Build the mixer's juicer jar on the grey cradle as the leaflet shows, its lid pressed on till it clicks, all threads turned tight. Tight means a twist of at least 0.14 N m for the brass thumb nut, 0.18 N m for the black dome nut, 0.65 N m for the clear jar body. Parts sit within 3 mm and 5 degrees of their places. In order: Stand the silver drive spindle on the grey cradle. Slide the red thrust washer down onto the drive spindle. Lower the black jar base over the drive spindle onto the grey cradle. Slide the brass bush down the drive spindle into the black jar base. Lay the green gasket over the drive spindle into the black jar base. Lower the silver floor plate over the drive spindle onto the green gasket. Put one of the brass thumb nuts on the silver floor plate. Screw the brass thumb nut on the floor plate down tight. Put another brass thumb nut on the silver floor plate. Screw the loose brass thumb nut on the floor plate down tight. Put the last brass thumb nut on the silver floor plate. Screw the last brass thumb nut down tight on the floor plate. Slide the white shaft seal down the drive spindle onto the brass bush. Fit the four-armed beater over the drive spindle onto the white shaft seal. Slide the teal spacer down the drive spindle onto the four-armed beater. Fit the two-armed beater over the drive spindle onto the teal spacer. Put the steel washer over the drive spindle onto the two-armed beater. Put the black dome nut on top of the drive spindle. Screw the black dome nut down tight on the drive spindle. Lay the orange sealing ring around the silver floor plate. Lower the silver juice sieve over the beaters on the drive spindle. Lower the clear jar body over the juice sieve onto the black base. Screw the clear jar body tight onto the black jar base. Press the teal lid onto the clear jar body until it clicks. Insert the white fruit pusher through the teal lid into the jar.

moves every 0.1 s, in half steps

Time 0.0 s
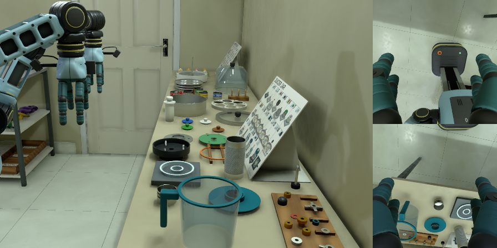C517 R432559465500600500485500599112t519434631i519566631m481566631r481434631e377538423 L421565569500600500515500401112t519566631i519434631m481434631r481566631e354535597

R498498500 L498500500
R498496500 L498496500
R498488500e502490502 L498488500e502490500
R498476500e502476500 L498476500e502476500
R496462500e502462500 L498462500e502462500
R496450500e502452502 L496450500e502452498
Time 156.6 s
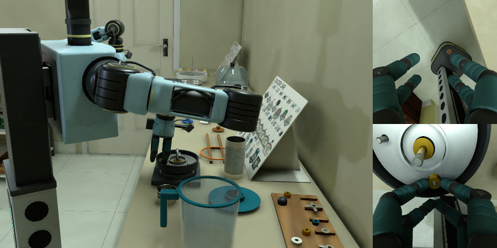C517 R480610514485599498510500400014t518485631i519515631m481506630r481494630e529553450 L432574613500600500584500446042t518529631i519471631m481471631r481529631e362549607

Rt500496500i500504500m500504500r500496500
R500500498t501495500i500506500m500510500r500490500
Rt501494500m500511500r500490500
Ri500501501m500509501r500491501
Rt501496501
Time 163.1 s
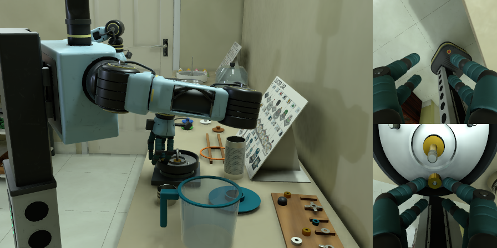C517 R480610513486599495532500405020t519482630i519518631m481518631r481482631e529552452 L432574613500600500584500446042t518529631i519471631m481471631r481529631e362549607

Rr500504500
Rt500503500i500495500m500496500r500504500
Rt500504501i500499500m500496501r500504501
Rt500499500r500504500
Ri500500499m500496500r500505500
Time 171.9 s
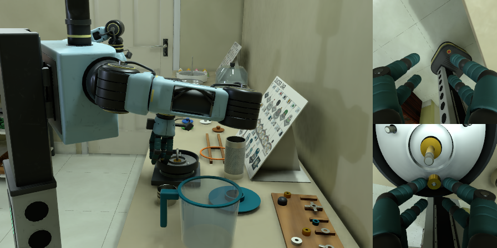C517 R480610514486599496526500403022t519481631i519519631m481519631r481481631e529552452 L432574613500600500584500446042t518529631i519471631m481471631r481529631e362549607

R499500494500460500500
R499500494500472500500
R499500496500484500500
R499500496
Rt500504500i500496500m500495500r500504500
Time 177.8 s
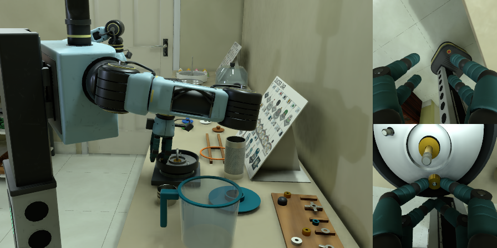C517 R480610515486599497517500401013t518485630i519514630m481504631r481494630e529552452 L432574613500600500584500446042t518529631i519471631m481471631r481529631e362549607

Rt500521489i499469481m500468476r500531477
Rt501522489i499467480m500467475r500533476
Rt501522489i499467480
R499498496i499467480
R498498498500502500500
R500498498500508500500
R500498498500510500500
R500498498500512500500
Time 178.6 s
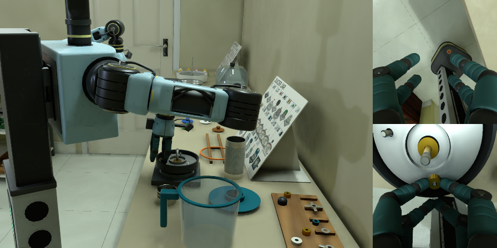C517 R480610515486599498514500401012t519486630i519514630m481504631r481494630e529552452 L432574613500600500584500446042t518529631i519471631m481471631r481529631e362549607

R498500498500510500500
hold
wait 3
Rt500511495i499482492m500482489r500518490
Rt500501500i500501500m500499500r500499500
Rt500498500i500502500m500502500r500498500
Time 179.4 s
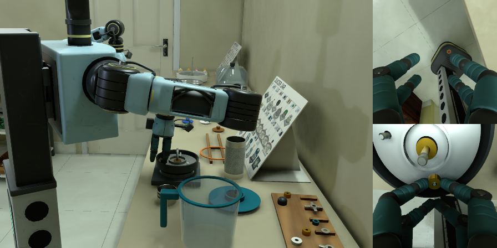C517 R479610515485599498510500400013t518485630i519514630m481504631r481493630e529553452 L432574613500600500584500446042t518529631i519471631m481471631r481529631e362549607

Rt500496500i500504500m500504500r500496500
Rt500495500i500505500m500511500r500490500
Rt500494500i500506500m500513500
R500498498t500498501i500502501r500492500
hold
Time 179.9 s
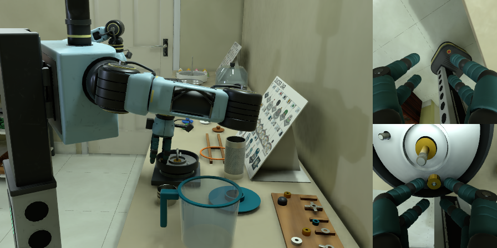C517 R479610515485599498509500400026t518478630i519521630m481517631r481483631e529553452 L432574613500600500584500446042t518529631i519471631m481471631r481529631e362549607

hold
hold
Rt501500500
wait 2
R499500494502468500500t500499500m500501500r500499500
R500500490500436500500
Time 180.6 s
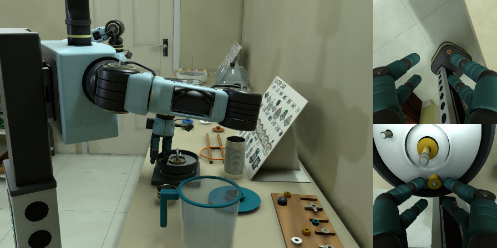C517 R480610515485599497517500402025t519479631i519520631m481520631r481481631e529552452 L432574613500600500584500446042t518529631i519471631m481471631r481529631e362549607

R501500486500412500500e500488518
R503500486500408500500t500505500i500495500m500495500r500504500e503484515
R503500488500432500500
R502500492500460500500i500495500m500495500
Rt500505500i500499500m500495500r500504500
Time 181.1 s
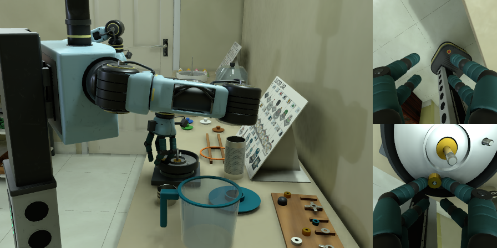C517 R480610513489599491561500421017t519483631i519517631m481515631r481484631e529550454 L432574613500600500584500446042t518529631i519471631m481471631r481529631e362549607

Rt499500500m500495500r500504500
Rm500495500r500504500
Rt500499500m500495500r500504501
Rm500495500r500504500
Rm500495500r500505500
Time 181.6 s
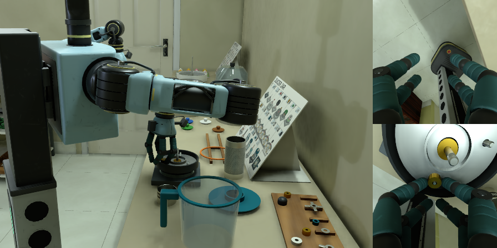C517 R480610513489599491562500422018t519483631i519517631m481508631r481490631e529550455 L432574613500600500584500446042t518529631i519471631m481471631r481529631e362549607

Rm500495500r500505500
Rr500505500
Rt500504499i500494498m500494498r500505498
Rt500513495i500481492m500482490r500517491
Rt500520491i500470485m500472481r500527482
R500500498500502500500t500521489i500468481m500470478r500529479
R500500500500510500500i500468482r500529480
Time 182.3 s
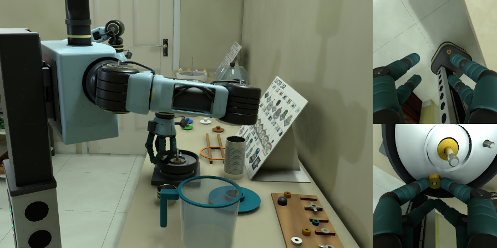C517 R480610513489599491562500421012t519486630i519514630m481504631r481494630e529550455 L432574613500600500584500446042t518529631i519471631m481471631r481529631e362549607

R500498500500520500500i500469482
R500498500500528500500
R498500500502532500500
R500500500502530500500
R500500500500526500500
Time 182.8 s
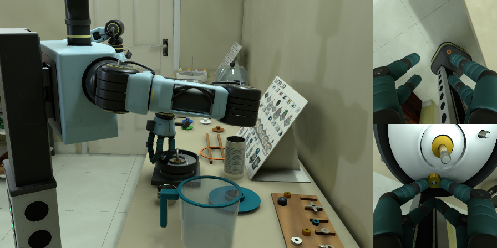C517 R480610513487599493547500412013t518485630i519514630m481504631r481494630e529551454 L432574613500600500584500446042t518529631i519471631m481471631r481529631e362549607

R502500500500518500500
hold
hold
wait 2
Rt500511496i500484493m500484491r500516492
Rt500501500i500501500m500499500r500499500
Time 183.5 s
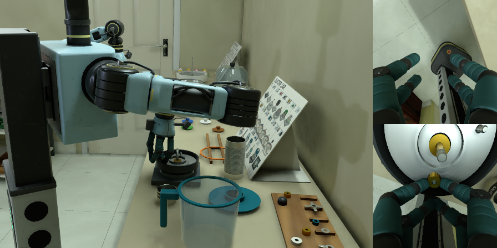C517 R479610514486599494542500409012t518485630i519514630m481504631r481494630e529551453 L432574613500600500584500446042t518529631i519471631m481471631r481529631e362549607

Rt500498500i500502500m500502500r500498500
Rt500496500i500504500m500504500r500496500
Rt501495500i500505500m500511500r500490500
Rt501494500i500506500m500512500r500490500
Rt501494500i500506500m500510500
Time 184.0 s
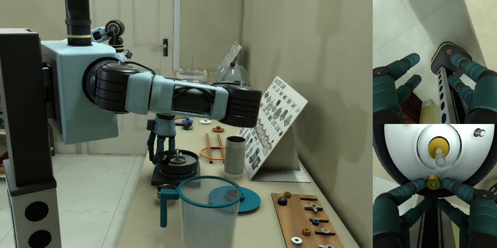C517 R480610514486599494541500409024t518479630i519519630m481513631r481485631e529551453 L433574613500600500584500446042t518529631i519471631m481471631r481529631e362549607

Rt501495501i500506501m500506500
Rt500502501i500501501r500498500
Rt500504499i500494499m500494498r500506498
R498500498t500511496i500482494m500483493r500517493
Rt500517493i500473488m500475488r500525488
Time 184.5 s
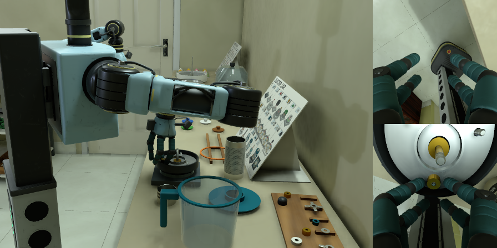C517 R480610514487599494541500409020t519481630i519517630m481513629r481487629e529551453 L432574613500600500584500446042t518529631i519471631m481471631r481529631e362549607

Rt500512496i500481492m500483492r500517492
Rt500505500i500493498m500494499r500504500
Rt500498502i500503502m500504504r500494504
Rt500497502i500504502m500505504r500494504
Rt500499500i500501500m500502501r500498501
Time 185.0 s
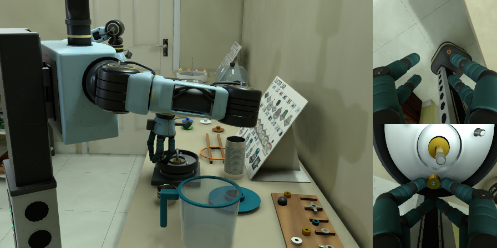C517 R480610514486599494541500409019t519481631i519516630m481509630r481490629e529551453 L432574613500600500584500446042t518529631i519471631m481471631r481529631e362549607

Rt500502499i500498499m500498498r500503498
Rt500500499i500499499m500499497r500502497
Ri500500499
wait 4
R498480498t500498500i500502500m500502500r500498500
R498460498
R501436496t500499500m500506501r500494501
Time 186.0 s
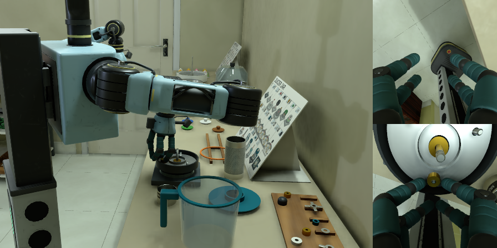C517 R480608514486599494541500409022t519479630i519517629m481509627r481491627e529550453 L432574613500600500584500446042t518529631i519471631m481471631r481529631e362549607

R503426495t500498501i500505501m500512503r500489503
R513434486500504500500t500497501i500506502m500512504r500488504
R526454475500508500500i500506502m500510503r500490503
R548476457500514500500t500498501m500507502r500493502
R570492439500518500500
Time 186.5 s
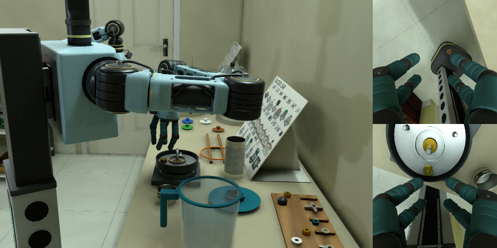C517 R484597511486599495538500407031t519476631i519523631m481522631r481478631e530545447 L432574613500600500584499446042t518529631i519471631m481471631r481529631e362549607

R590500423500522500500t500499500
R605504412498526500500i500501500
R610506405498528500500r500499500
R615506404498528500500
R615506402498528500500
